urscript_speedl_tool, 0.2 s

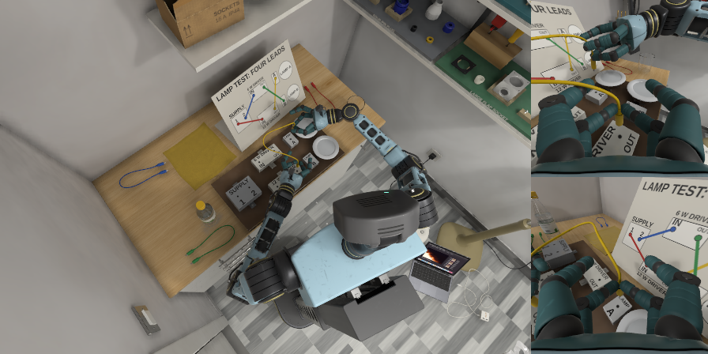R 120 1085 643, -95 31 -3, -4 -3 100, 66, tips 19 -41 131, 19 41 131, -19 8 126, -19 -8 127. L 135 1112 494, 36 18 92, 93 -4 -36, 67, tips 19 42 131, 19 -41 131, -19 -9 126, -19 9 126. Base. Camera 1260, 0 94 35, 100 0 0

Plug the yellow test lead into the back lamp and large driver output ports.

speedl(in_tool([-0.112, 0.000, 0.069, -0.09, -0.02, 0.16]), a=5) # right
rq_move(103) # right
set_thumb([0.000, 0.000, 0.000]) # right
set_index([0.000, 0.000, 0.000]) # right
set_middle([0.000, 0.000, 0.000]) # right
set_ring([0.000, 0.000, 0.000]) # right
speedl(in_tool([-0.037, 0.013, 0.017, -0.01, 0.04, -0.02]), a=5) # left
rq_move(103) # left
set_thumb([0.000, 0.000, 0.000]) # left
set_index([0.000, 0.000, 0.000]) # left
set_middle([0.000, 0.000, 0.000]) # left
set_ring([0.000, 0.000, 0.000]) # left
set_base([0.000, 0.000, 0.00])
